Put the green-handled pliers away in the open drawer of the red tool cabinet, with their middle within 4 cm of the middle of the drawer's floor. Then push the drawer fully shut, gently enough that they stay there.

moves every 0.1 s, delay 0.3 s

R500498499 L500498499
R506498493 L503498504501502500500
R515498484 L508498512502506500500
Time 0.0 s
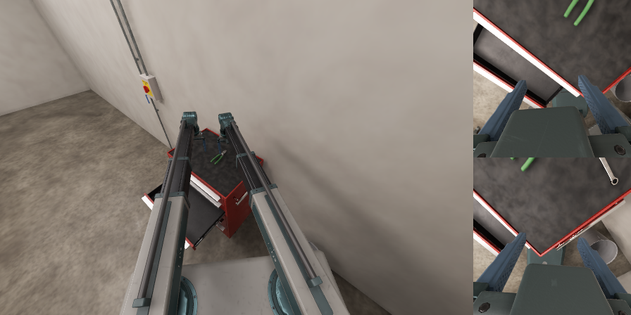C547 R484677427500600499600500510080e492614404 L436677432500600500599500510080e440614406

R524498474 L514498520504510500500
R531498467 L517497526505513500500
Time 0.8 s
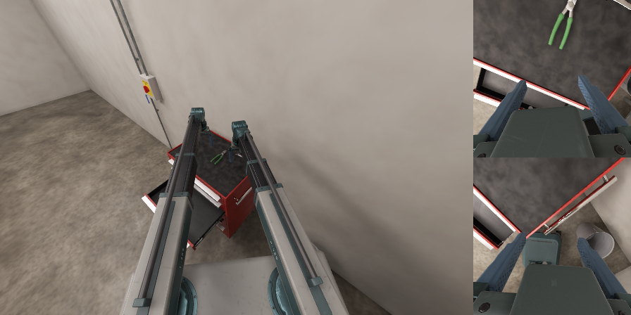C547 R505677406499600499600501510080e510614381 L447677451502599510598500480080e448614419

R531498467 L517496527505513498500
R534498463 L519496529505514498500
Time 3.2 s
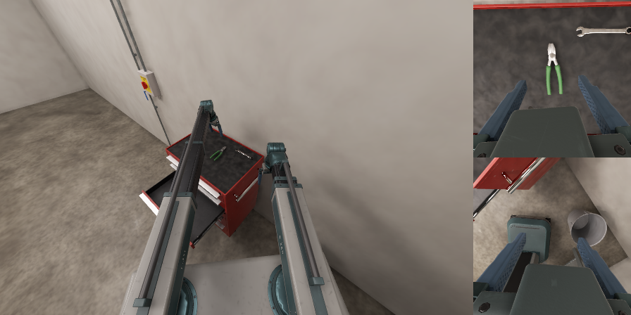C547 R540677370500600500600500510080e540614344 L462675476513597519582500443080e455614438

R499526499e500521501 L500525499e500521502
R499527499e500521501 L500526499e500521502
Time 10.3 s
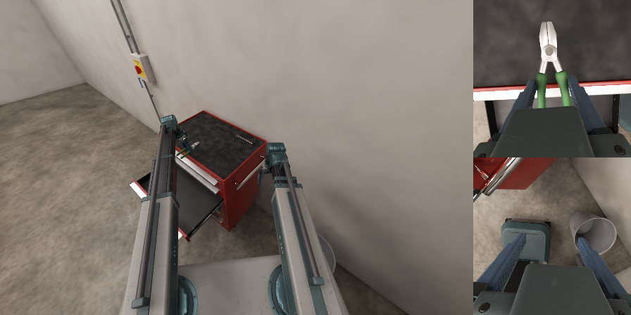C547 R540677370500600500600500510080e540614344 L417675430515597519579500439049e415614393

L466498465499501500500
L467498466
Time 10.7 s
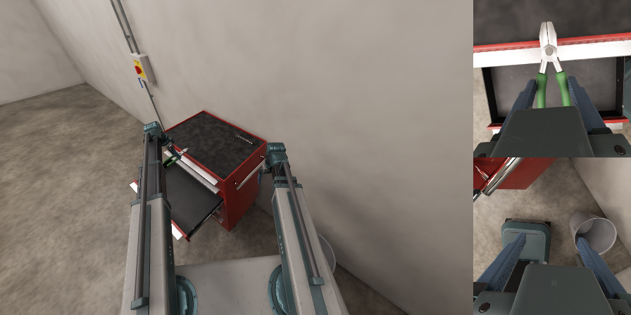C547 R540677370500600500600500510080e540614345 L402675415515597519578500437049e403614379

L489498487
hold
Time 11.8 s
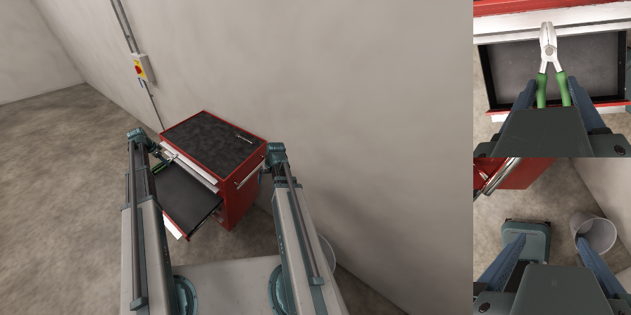C547 R540677370500600500600500509080e540615345 L392675405516597519577500437049e395615371

R500523499e500521501 L500522499e501521501
R500526499e500522501 L500525499e502522502
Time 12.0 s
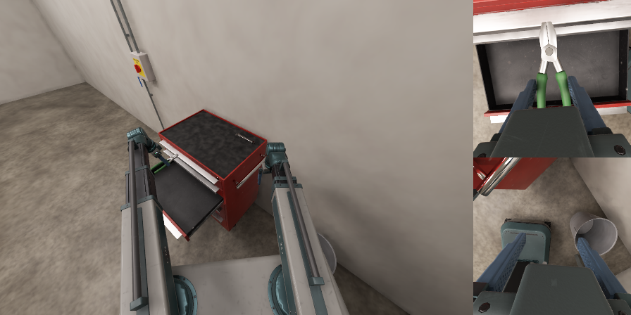C547 R540677370500600500600500509080e540615345 L392675405516597519577500437049e395615371

R501527499e500522501 L501526499e502522502
R501527499e500521501 L501526499e501521501
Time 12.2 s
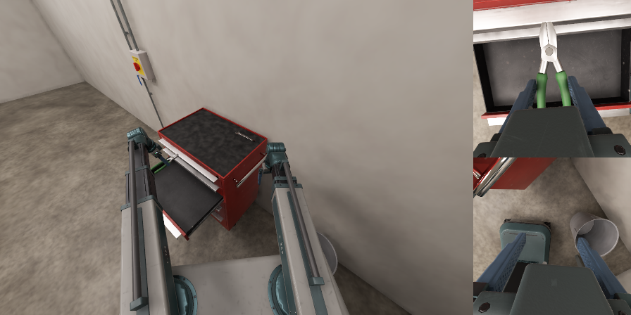C547 R540677370500600500600500509080e540615345 L392675405515597519577500437049e395615371

R501526499e500521501 L500525499e500521500
R500527499e500521501 L500525499e500521500
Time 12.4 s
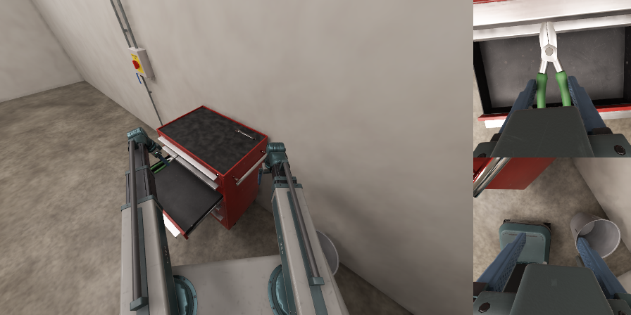C547 R540677370500600500600500509080e540615345 L392675405515597518577500437049e395615371

R500527499e500521501 L500525499e500521500
R500527499e500521501 L500525499e500521500
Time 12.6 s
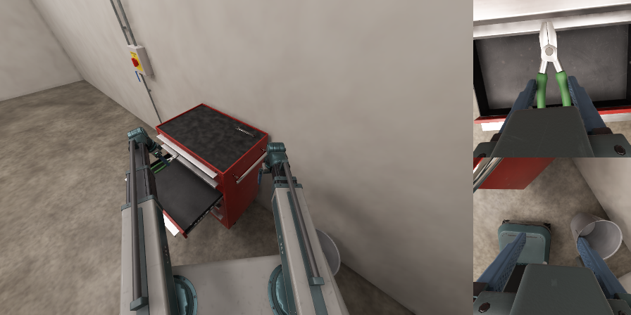C547 R540677370500600500600500510080e540615345 L392675405515597518577500437049e395615371

R500527499e500521501 L500525499e500521500
R500527499e500521501 L501525499e501521500
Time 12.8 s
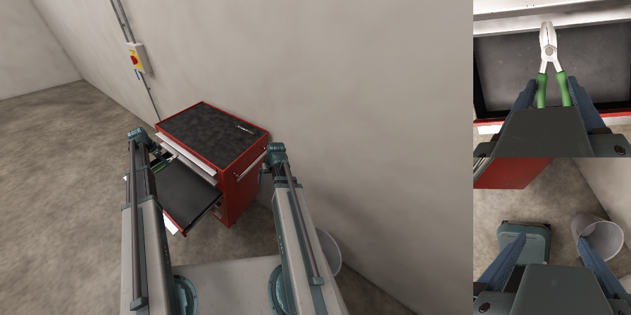C547 R540677370500600500600500510080e540615345 L392675405515597518577500437049e395615371

R501527499e500521501 L501525499e501521500
R501527499e500521501 L500525499e500521500
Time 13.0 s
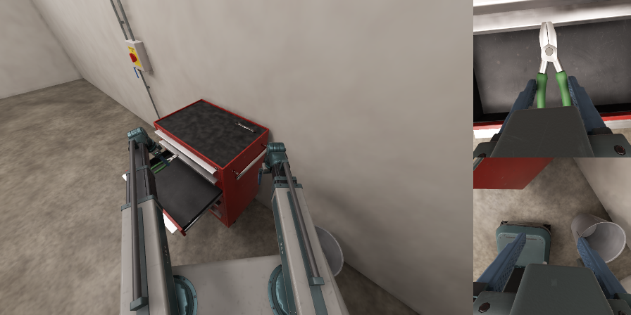C547 R540677370500600500600500509080e540615345 L392675405515597518577500437049e395615371

R500527499e500521501 L500525499e500521500
R500527499e500521501 L500525499e500521500
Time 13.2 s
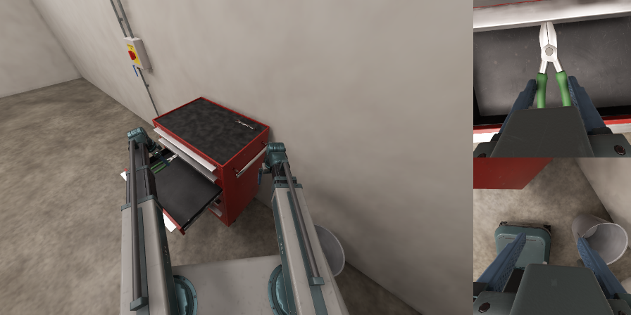C547 R540677370500600500600500509080e540615345 L392675405515597518577500437049e395615371

R500527499e500521501 L500525499e501521500
R501527499e500521501 L500525499e501521500
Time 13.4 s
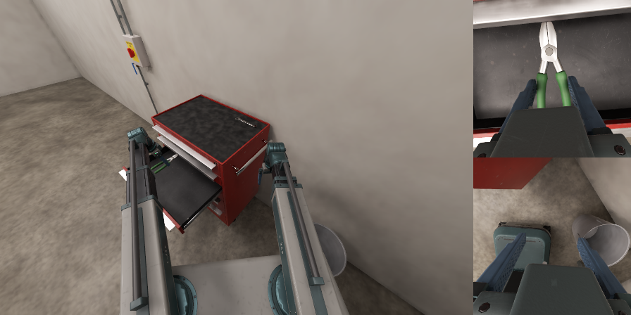C547 R540677370500600500600500510080e540615345 L392675405515597518577500437049e395615371

R501527499e500521501 L500525499e501521500
R500528500e500521501 L501526499e501521501
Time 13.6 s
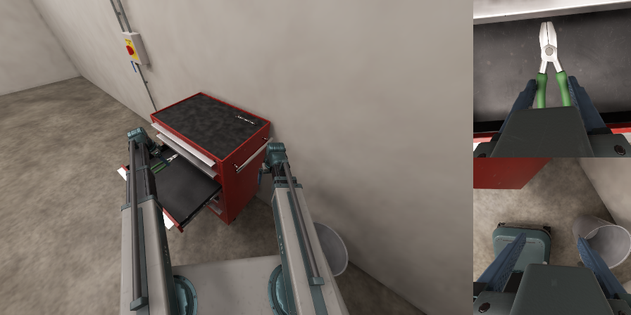C547 R540677370500600500600500510080e540615345 L392675405515597518577500437049e395615371

R500527500e500521501 L501525499e501521500
R500527499e500521501 L500525499e500521500
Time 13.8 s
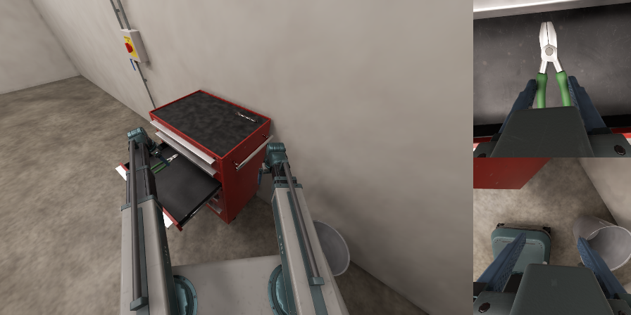C547 R540677370500600500600500510080e540615345 L392675405515597518577500437049e395615371

R501527499e500521500 L500525499e500521500
R500526499e500521500 L500525499e500521500
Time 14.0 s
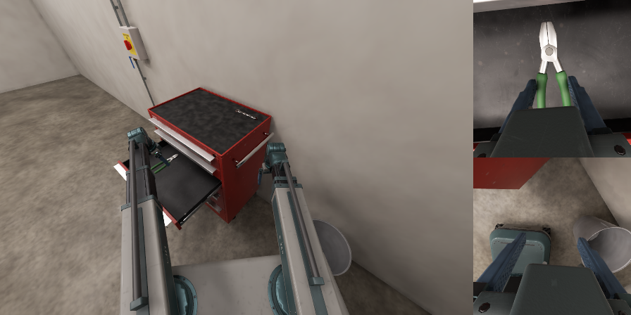C547 R540677370500600500600500510080e540615345 L392675405515597518577500437049e395615371

R500526499e500521501 L500525499e500521500
R500527499e500521501 L500525499e500521500
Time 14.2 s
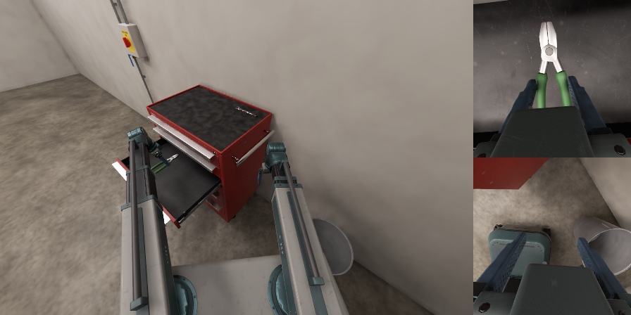C547 R540677370500600500600500509080e540615345 L392675405515597518577500437049e395615371

R501527499e500521501 L501525499e501521501
R501525499e500521501 L501524499e500521500
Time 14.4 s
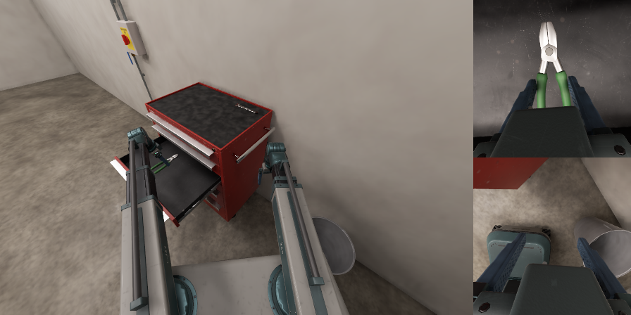C547 R540677370500600500600500509080e540615345 L392675405515597518577500437049e395615371

R500522500e500521501 L500521499e499521499
R500518500e500519501 L500516499e498519499
